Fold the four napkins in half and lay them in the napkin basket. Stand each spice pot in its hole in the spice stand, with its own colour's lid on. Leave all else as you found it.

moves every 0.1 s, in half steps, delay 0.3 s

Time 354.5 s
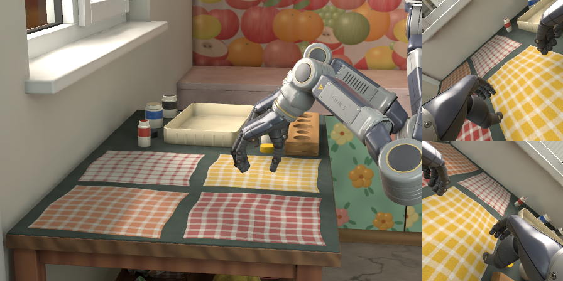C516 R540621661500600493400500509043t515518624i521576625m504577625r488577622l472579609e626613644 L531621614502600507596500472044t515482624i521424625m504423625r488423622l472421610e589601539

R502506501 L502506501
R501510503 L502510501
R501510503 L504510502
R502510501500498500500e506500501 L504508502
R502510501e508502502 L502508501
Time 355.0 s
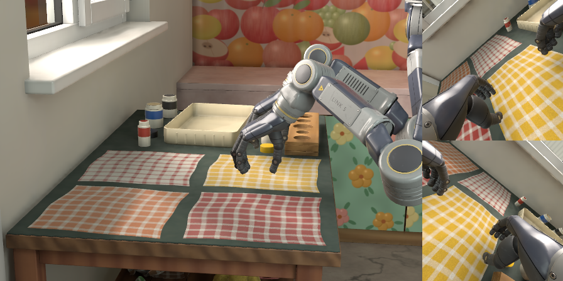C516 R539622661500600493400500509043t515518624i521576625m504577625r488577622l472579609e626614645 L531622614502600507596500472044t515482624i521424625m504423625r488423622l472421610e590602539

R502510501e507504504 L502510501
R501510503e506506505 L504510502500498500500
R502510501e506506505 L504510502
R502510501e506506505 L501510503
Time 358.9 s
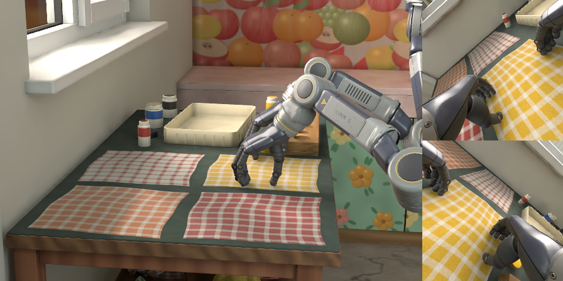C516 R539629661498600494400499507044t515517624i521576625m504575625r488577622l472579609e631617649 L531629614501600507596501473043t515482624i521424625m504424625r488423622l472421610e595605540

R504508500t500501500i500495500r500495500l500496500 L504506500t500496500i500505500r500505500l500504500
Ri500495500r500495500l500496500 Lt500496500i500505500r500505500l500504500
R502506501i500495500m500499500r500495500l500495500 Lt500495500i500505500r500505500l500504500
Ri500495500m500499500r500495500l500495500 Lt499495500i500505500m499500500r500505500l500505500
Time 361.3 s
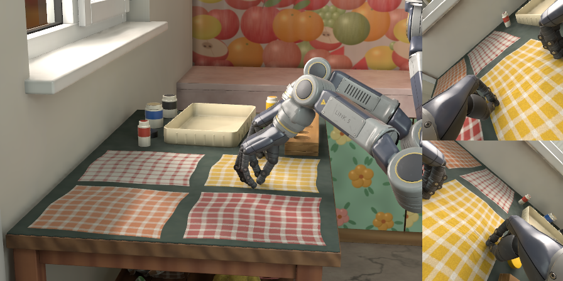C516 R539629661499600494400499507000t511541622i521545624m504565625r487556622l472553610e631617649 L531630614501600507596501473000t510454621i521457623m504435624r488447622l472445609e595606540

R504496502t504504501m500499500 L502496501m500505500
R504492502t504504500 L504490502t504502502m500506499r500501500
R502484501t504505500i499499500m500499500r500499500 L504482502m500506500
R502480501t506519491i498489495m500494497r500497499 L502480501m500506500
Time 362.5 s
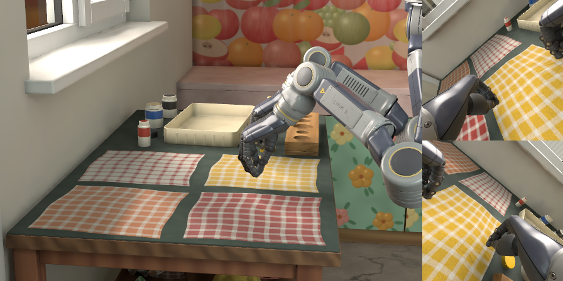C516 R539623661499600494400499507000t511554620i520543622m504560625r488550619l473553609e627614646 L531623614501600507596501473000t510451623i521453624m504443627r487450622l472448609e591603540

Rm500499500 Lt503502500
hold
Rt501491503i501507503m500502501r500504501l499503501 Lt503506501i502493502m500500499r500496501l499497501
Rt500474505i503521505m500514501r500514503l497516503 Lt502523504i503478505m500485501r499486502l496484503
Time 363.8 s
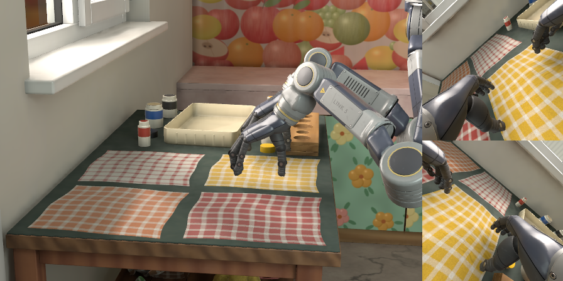C516 R539624661499600495400499507080t513499625i523594625m504594626r487595622l472595607e628615646 L531623614501600506596501473079t514501624i523406626m504407626r487408622l472410609e591603540

R504504502 L502504501
R503504499502500501500 L502504501497500501500
R503504499502500501500
R502504501 L504502502
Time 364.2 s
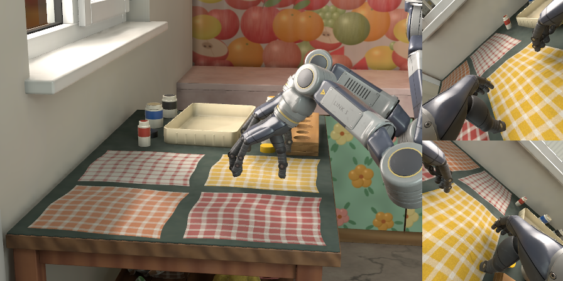C516 R539625661499600496400499508081t514499624i522595625m504595625r487595622l472596607e629615647 L531625614500600504596501473081t514501624i522405626m504406625r488405621l472406607e591604540

R502504501 L502504501499502502500
R502504501502500501500 L502504501497502501500
L502504501497500501500
R504504502
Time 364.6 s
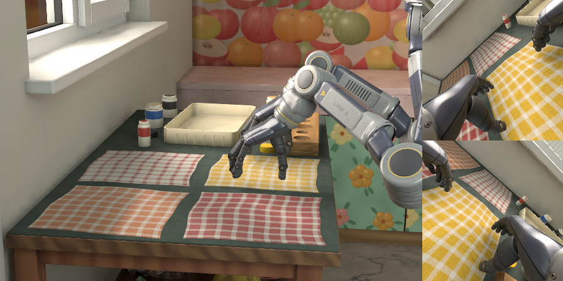C516 R539626661499600497400499508080t515499624i521594626m504594625r487595622l472596607e629616648 L531626614500600503596501473080t515501624i521405626m504406625r488405622l472406607e591604541

R504504502503500499500 L502504501
R504504502 L502504501497500501500
R502504501 L502504501
R502504501 L504502502
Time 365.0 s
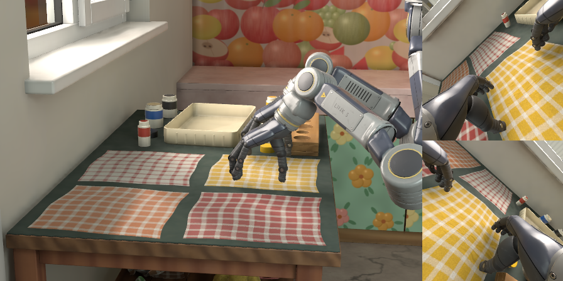C516 R540627661499600498400499508080t515499624i521594626m504594625r487595622l472596607e630617648 L531627614499600502596501472080t515501624i521405626m504406625r488405622l472406607e592604541

L504502502e497496496
R504502500502502501500
L502500501497500501500
R502500501500500500500 L502500501
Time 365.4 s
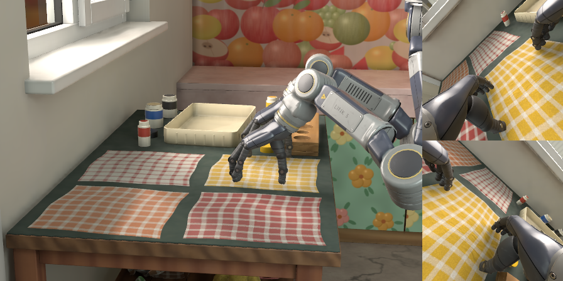C516 R540628661499600499400499508080t515499624i521594626m504594625r487595622l472596607e631617649 L531628614499600501596501472080t515501624i521405626m504406625r488405622l472406607e592604541

hold
hold
hold
R502500501 L502500501
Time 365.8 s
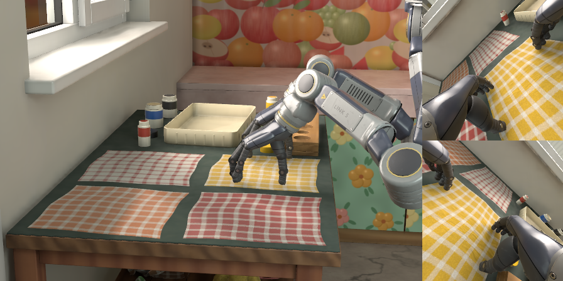C516 R540628661499600500400499508080t515499624i521594626m504594625r487595622l472596607e631617649 L531628614499600500596501472080t515501624i521405626m504406625r488405622l472406607e591604540

R502504501 L502502501
R502506501 L502504501
R502506501 L504504502
R502506501 L502504501
R501506503 L502504501
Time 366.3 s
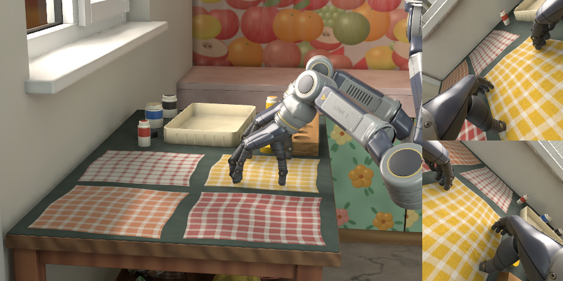C516 R540629661499600500400499508080t515499624i521594626m504594625r487595622l472596607e631618649 L531629614499600500596501472080t515501624i521405626m504406625r488405622l472406607e591604540

R503508504
Rm500501500 L501504503
hold
L502504501
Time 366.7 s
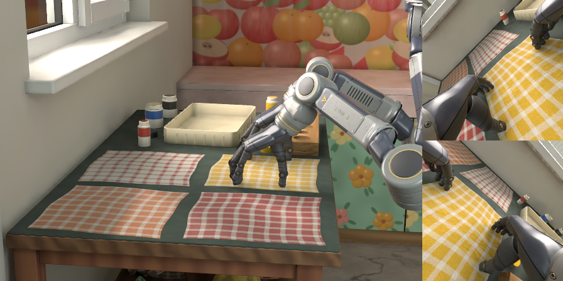C516 R540630661499600500400499508080t515499624i521594626m504594625r487595622l472596607e632618650 L531630614499600500596501472080t515501624i521405626m504406625r488405622l472406607e592604540

R501506503t501500500 Lt500499501
L502506501
Lm500499501
L502504501
R502508501 Lt500497500m500501500r500505500l500503501
Rm500501501 Lt500491500i499503500m500503500
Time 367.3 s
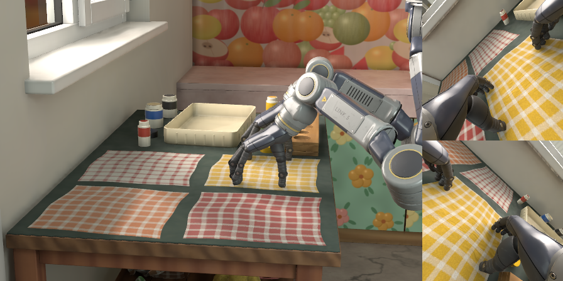C516 R540630661499600500400499508080t515499624i521594626m504594625r487595622l472596607e632618650 L531630614499600500596501472080t515501625i521405626m504406625r488405622l472406607e592604541

Lt501484501i499507501m500505500
Lt501482501i500508501m500506500
Lt501487500i500504500r500502500l500498500
Lt501493500i500501500m500502500
Lt501497500i500499499m500501500r500503500l499500500
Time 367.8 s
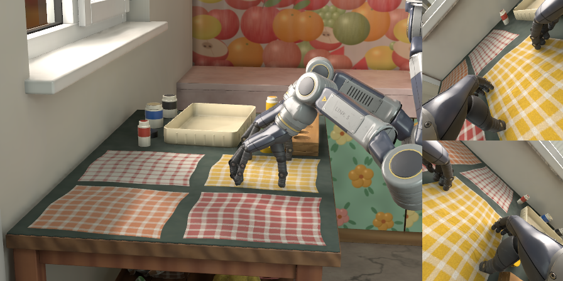C516 R540630661499600500400499508080t515499624i521594626m504594625r487595622l472596607e632618650 L531630614499600500596501472077t515499625i521408626m504406625r488410622l473411609e592604541

Li500500499m500502500r500503500l500502500
Rt501505500i500496500m500495500r500496500l501496502 Lt501493500i500502500m500503500
R501506503 Lt501486499i500506500m500505500r500502500l500502500
Lt501485499i500506500r500502500l500501500
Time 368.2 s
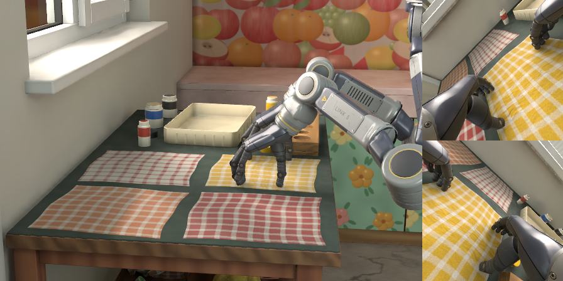C516 R540630661499600500400499508080t515499624i521594626m504594625r487595622l472596607e632618650 L531629614499600500596501472069t515495625i521411626m504411625r488412622l473410609e592604541

Rt500511501i500497500m500497500r500495500l500497501 Lt501487500r500502500l500502500
R504506502t501529499i499488500m500492500l500497501 Lt501491500i500505500m500506500r500505500l500505500
Rt503543494i499481499m500487499 L501502503t501494500r500506500l500506500
Rt502537495i499485499r500497500l500497500 L499504502t501496500r500506500l500505500
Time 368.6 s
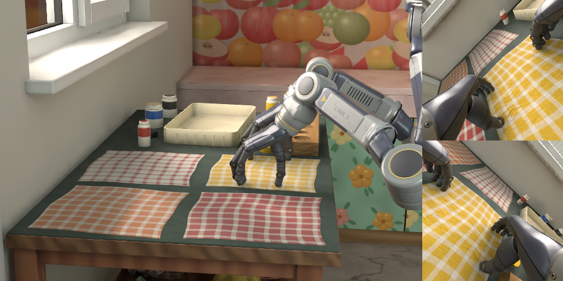C516 R540630661499600500400499508077t515500624i521590626m504593625r487591622l473592608e632618650 L531629614499600500596501472062t515490625i521414626m504413625r488415622l473413609e592604541

Rt502526495i500489498m500489499r500492500l500492500 Lm500503500r500505500l500504500
Rt500505500i500492499m500489500r500484500l500485500
Rt499495502r500485500l500486500 Lt500497500m500502500l500502500
Rt499492503i500496500r500489499l500490500 Lt500497500r500502500
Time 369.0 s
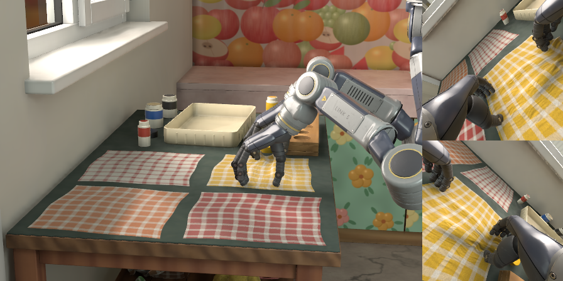C516 R540630661499600500400499508032t516532622i520575625m504582624r487587622l473588609e632618650 L531629614499600500596501472054t515487625i521418626m504419625r488421622l473419609e592604541

Rm500494500r500493499l500494500 Lt500498500l500501500
Rt499494502i500501500
Rt499492502i500502501m500498501r500499500l500499500 Lr499500500
Rt499486502i500507501m500503500r500507501l500506501 Lt500500499i500498500m500498501r499496500l500496500
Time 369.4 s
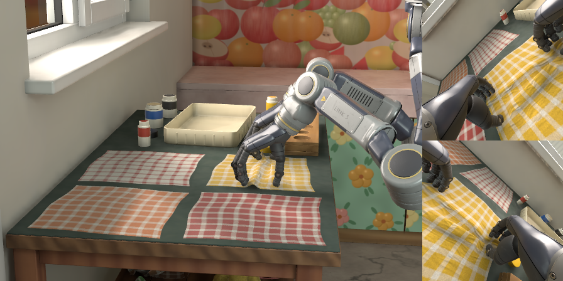C516 R539630661498600500400498508023t516534622i520569624m504575625r487571622l473573609e632618650 L531629614499600500596501472053t515488625i521419626m504421625r488424622l473422609e592604541

Rt499479502i501513501m500509500r500514501l500514500 Lt500502500i500497500m500496501r500492500l500493500
Rt499478502i501513500m500511500r500516500 Lm500495500r500491500l500491500
Rt499477502i501512500l500509499 Lt500503500i500496500m500494500
Rt499477501i500505500l500505499 Lm500494500
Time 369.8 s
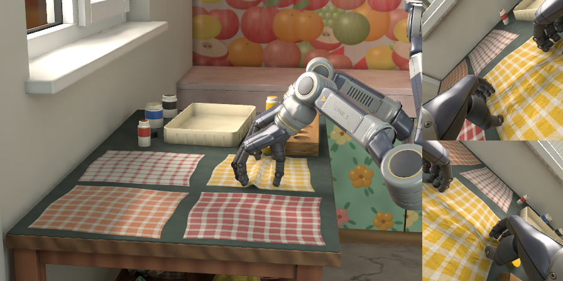C516 R540630661498600500400498508028t516530622i520573625m504574625r487571622l473573610e632618650 L531629614499600500596501472053t515488624i521419626m504421625r487423622l472420609e592604541

Rt499476500i500501500 Lt500503500i500499500m500496500
Rt499476499l500502500 Lt500503500m500496500
Rt499477499 Lt500504500
Rt499480499
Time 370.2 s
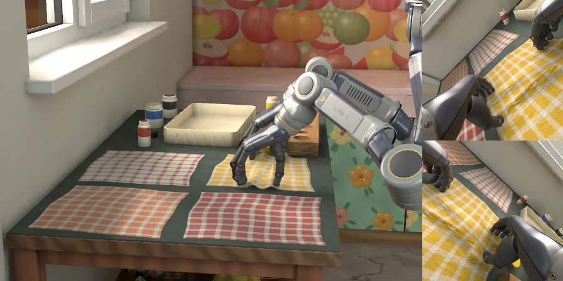C516 R539629661499600499400499508051t516519624i521585625m504584625r487585622l472585609e632618650 L531629614499600500596501472058t515489624i521416626m504416625r487415622l472413609e592604541

Rt499491500i500499500r500497500l500498500
R505506503t500511501i499493500m500497500r500495500l500495500 Lt500504500m500500501
Rt501525498i499487499m500494499 Lt500505500i500499499
Rt501533495i499484498m500492499r500497500 Lm500501500
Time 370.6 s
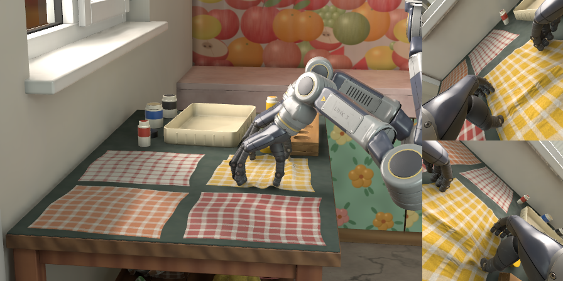C516 R539629661499600499400499508064t516505624i521585625m504584625r487585622l472587609e631618650 L531629614499600500596501472059t515489624i521416626m504413625r487415622l472413609e592604541

Rt501528495m500492499r500495500l500496500 Lm500502500
Rt499491501i501512501m500505501r500505500l501503500
Rt499482503i501512502m500504502r500502500l500504500 Lt500501500i500502500m500501500r500501500l500501500
Rt499479503m500504502r500501500l500501500 Lt500495500i500505500m500505500r500505500l500505500
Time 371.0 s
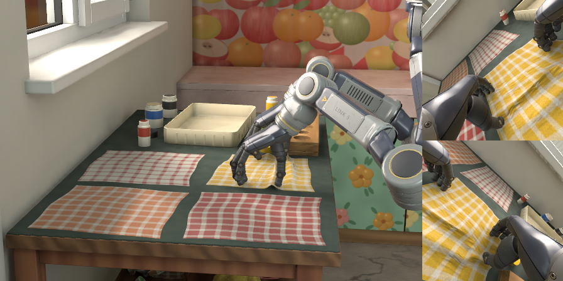C516 R540629661500600500400500508035t516524623i520570624m504578624r487580622l472582609e631618650 L531629614498600500596501472063t515492624i521416625m504413625r487415622l472413609e592604541

R504506502t499482501 Lt500494500i500505501
Rt499482501i500499500m500499500l500498500
Rt499483501m500499500 L502506501t500494500m500505500
Rt499484501 Lt500494500m500505500
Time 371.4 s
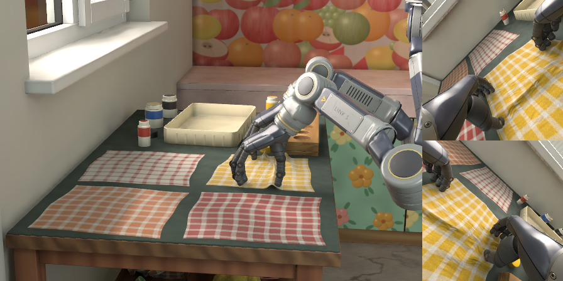C516 R539629661499600500400499508043t515523624i521581626m504581626r487581622l473583609e632618650 L531629614499600500596501472061t515493624i521419625m504414625r487418622l472416609e592604541

Rt500484500 Lt501489500i500505500m500502500r500503500l500504500
Rt500485500 Lt502472496i500514498m500507499
Rt500485500 L502504501t504457489i500522495m500511498r500503500
R504506502 Li500521495m500512498r500504500l500504500
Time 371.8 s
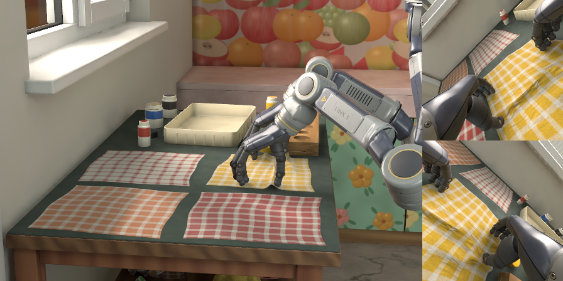C516 R539629661499600500400499508048t515516624i521580626m504580626r487580622l473582609e631618650 L531629614499600500596501472058t515491624i521420626m504416625r487420622l472418609e592604541

Lt501481494i500513497m500511498r500509500l500508500
Lt499504503i500504500m500507500r500511500l500511500
Rt500501500i500497500m500498500r500494500l500494500 Lt498511506i500502501m500504501r500510500l500509500
Rt501510499i500494499m500497499 Lt498513506i500501502r500507500l500507500
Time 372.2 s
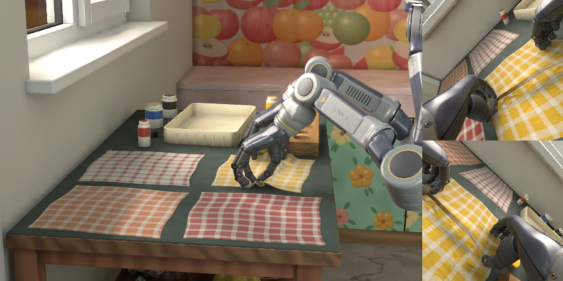C516 R539629661499600500400499508052t515512625i521580626m504580626r487580622l473582609e631618649 L531630614499600500596501472005t518453616i521439622m504427623r487425622l472423609e592604541

Rt501518498i500491499m500495499 L504500502t499510504i500499502m500501501r500505500l500505500
Rt501517498i500492499m500495499r500497500l500497500 Lt499507502i500498501m500501501r500504500l500504500
R501506503t500498500i500505500m500503500r500506500l500506500 Li500499501m500501501r500503500l500503500
Rt500492501r500506500l500506500 Lt500503501r500502500
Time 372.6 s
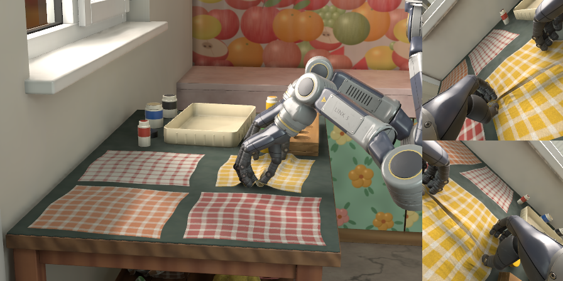C516 R540629661500600500400500508047t515514624i521576625m504577625r487575622l472577609e631618649 L531630614499600500596501472012t516464622i521441624m504432624r487436622l472434609e592605541

Rt500489501 Lt500503501i500499501
Rt500489500 Lr500501500l500501500
Rt500489500 Lr500501500
Rt500490500
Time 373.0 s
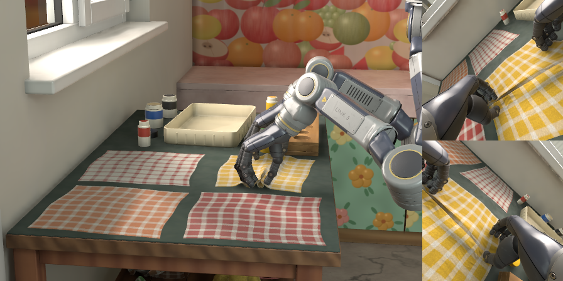C516 R540629661499600500400499508043t515520624i521578625m504579625r487579622l472581609e631618650 L531630614499600500596501472016t515469623i521441624m504433625r487440622l472438609e592604541

Rt500492500 Lr500501500
Rt500492501
hold
hold
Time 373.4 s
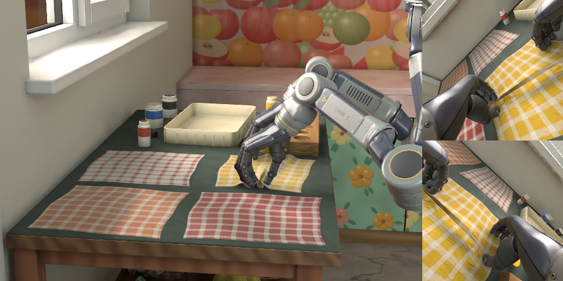C516 R540629661499600500400499508049t515515624i521579625m504579625r487580622l472582609e631618650 L531630614499600500596501472016t515469623i521441625m504433625r487441622l472439609e592604541

Rt500502500i500495500m500496500r500495500l500495500 Lt500495499i500502500m500502500
Rt500504500 L502504501t502480494i500509497m500507499
Rt500504500m500496500r500495500 L502506501t504466484i499518492m500511496l500501500
Rt500504500i500496500m500496500r500495500l500495500 Lt505464479i499521490m500513495r500501500l500502500
Rt500504500i500496500m500496500r500494500l500495500 Lt505469481i499521490m500510496r500503500l500503500
Rt500504500i500496500m500496500l500495500 Lt505470482
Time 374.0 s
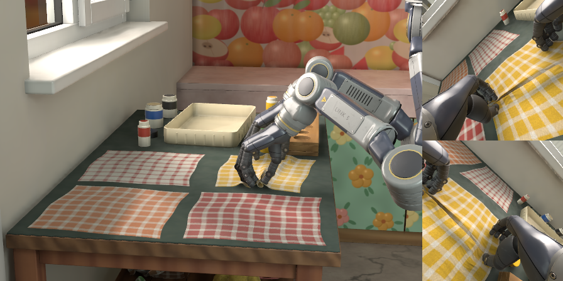C516 R540629661499600500400499508045t515516624i521575625m504576625r487576622l472577609e631618650 L531630614498600500596502472004t516459621i521444624m504436624r487441622l472439609e592604541

Rt500505500i500496500m500496500r500494500l500495500 Lt506470482i500523490m501508498l501502500
Rt500505500i500496500m500496500r500494500l500495500 L502506501t506470482r500502500l501502500
Rt500505500i500496500m500496500r500494500l500495500 L502506501t506469481i500525489m501509497r500502500l500503500
Rt500501500i500496500m500496500r500494500l500495500 Lt505468480m501509496r500503500l500503500
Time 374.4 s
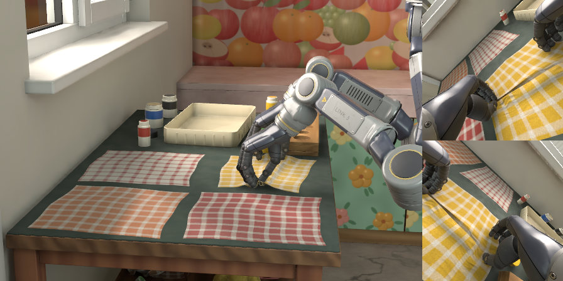C516 R540629661500600500400500508039t515517624i521570625m504572625r487569622l472572609e631618650 L531630614498600500596502472000t515456620i519443624m503442623r487444622l472442609e592605541

Ri500496500m500496500r500494500l500495500 Li497525489m500509496
Ri500496500m500496500r500494500l500494500 Lt505467480i498526488m500509496r500502500l500502500
R501504503i500496500m500496500r500494500l500494500 L504506502m500509496
Ri500496500m500496500r500494500l500494500 L504506502t505466479m501509496r500502500
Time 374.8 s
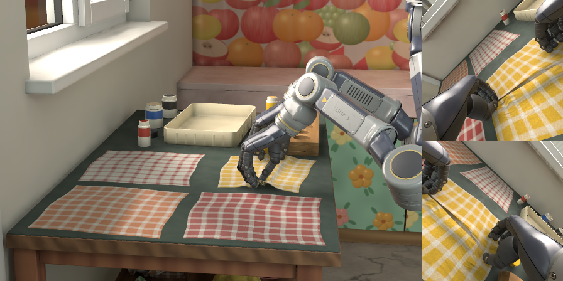C516 R540629661500600500400500508034t515517624i521566625m504567625r487562622l472566609e631618650 L531630614498600500596502472000t516456621i521443625m504443623r487446622l472445609e592605541

Ri500496500m500496500r500494500l501494500 Li497527488m501509497l500501500
R501506503i500496500m500496500r500494500l501494500
Ri500496500m500496500r500494499l500494500 Lt505466478i497527487m501509496l500501500
Ri500496500m500496500r500495499l500494500 L504506502t505465478i497528486m501509496r500501500l500502500
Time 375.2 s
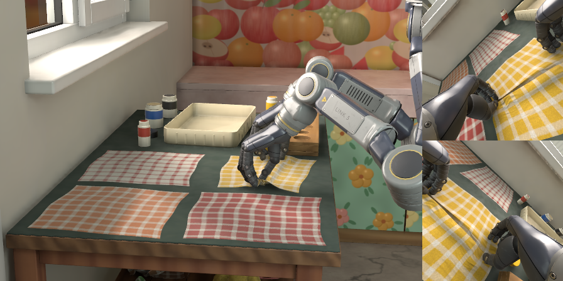C516 R540629661500600500400500508029t515517624i521561625m504562625r487555622l472558609e631618650 L531629614498600500596502472000t517456621i522443625m504445623r487448622l472446609e592605541

Ri500496500m500496500l500495500 Lt505464478m501509496
Ri500496500m500496500 Lr500501500
Ri500495500m500496500 Li497529486r500501500
Ri500495500m500496500 Lt505464477m501510495r500501500
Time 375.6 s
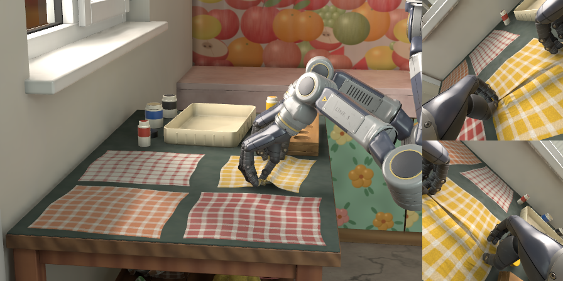C516 R540629661499600500400499508025t515517624i521556625m504557625r487548621l472551610e631618650 L531629614498600500596502472000t517456621i522443626m504446623r487450622l472448609e592604541

Ri500495499m500495500 Li497530486r500501500l500501500
Ri500495499m500495500 Lr500501500
Rm500495500
Rt501521497i499495498m500498498 L503506504t505463477i497531485
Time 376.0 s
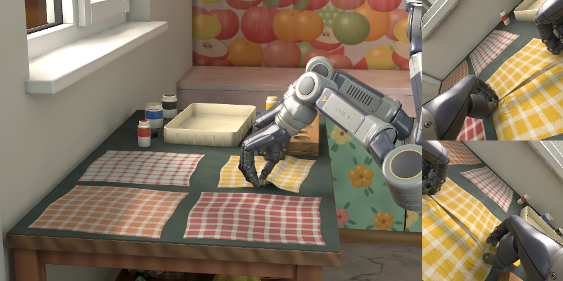C516 R540629661499600500400500508020t515517624i521551626m504552625r487547621l472549609e631618650 L531629614498600500596502472000t517456622i522443627m505446624r487451622l472449609e592604541

Rt503539489i498486493m501494496
Rt506553478i497478488m501490493 Lt505463476m500510495r500501500
Rt506540479i498481489m501489495 Ll501501500
Rt501495503i501504502m499504503
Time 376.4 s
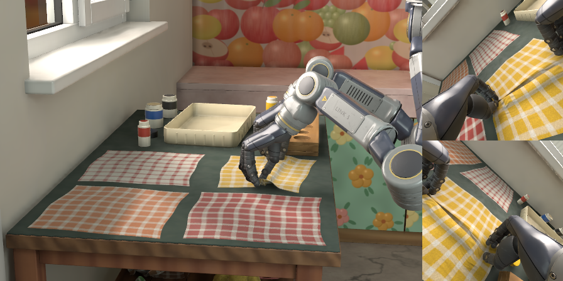C516 R540629661500600500400500508008t515522624i521545624m504547624r487547621l472549609e631618650 L531629614498600500596502472000t517456622i522443627m505447623r487451622l472450609e592604541

Rt502499504i500503501m500502503
Rt502501503m500502502
R502502501t502504501 L502500501500500500500
Rt502505500
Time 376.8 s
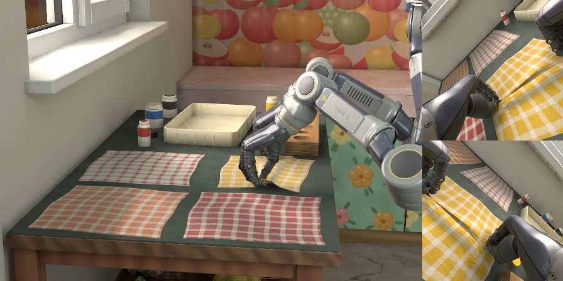C516 R540630661499600500400499508000t513537622i521545624m504545623r487547621l472549609e632618650 L531629614498600500596502472000t517456622i522443627m505447623r487452622l473450609e592604541

Rt502506500
hold
Rt502507500
Rt502508499
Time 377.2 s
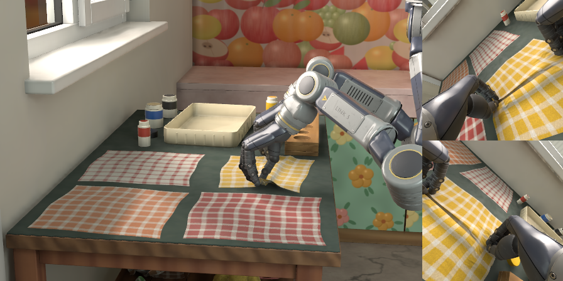C516 R540629661499600500400499508000t513538625i521547625m504547625r487547621l472549609e632618650 L531629614498600500596502472000t517456622i522443627m505447623r487452622l473451609e592604541

R501504503t503516494i499493497m500496498 L499498502
R501500503t505533483i498483492m501491495 L499494502
R499496502t508546470i497475486m502486492 L501492503
R500490500t509545471i497475486 L502488501
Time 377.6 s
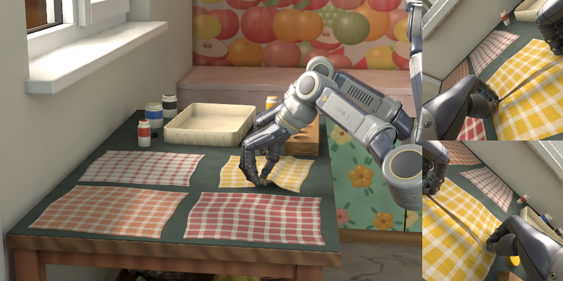C516 R540629661499600500400499508000t513540626i521548625m504548626r487547621l472549609e632618650 L531629614498600500596502472000t517456622i522443627m505447623r487452622l473451609e592604541

R504486500m502486491 L502486501
R504488502t509540473 L504488502
R502490501m503486491 L504490502
R502490501 L502490501
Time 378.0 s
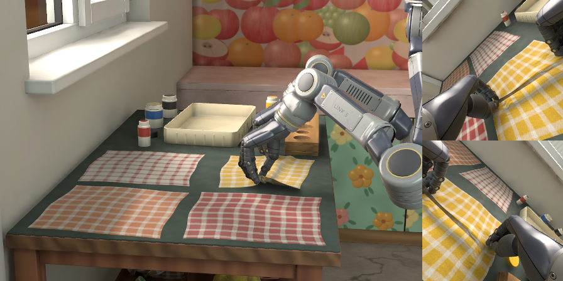C516 R540628661499600500400499508000t512547623i521546624m503548626r487547621l472549609e631618649 L531627614498600500596501472000t517456622i522443627m505447623r487452622l473451609e591604541

R501492503 L502492501
Rt503495502i500505501m501502499r500504500l500504500 L502494501
R502498501t502495502i501505502m501502500
Rt501495501m500502500
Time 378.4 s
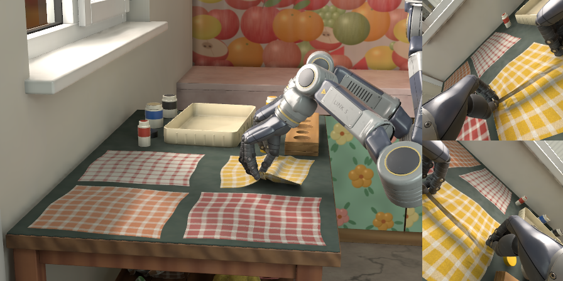C516 R540626661499600500400499508000t512548622i521546624m503548626r487547621l472549609e630617648 L531625614499600500596501472000t517456622i522443627m505447623r487452622l473451609e590603541

Rt502505497i500497499m500498499
Rt501503498i500497499m500499499
Rt501500500i500499500
Rt501501500i500499500
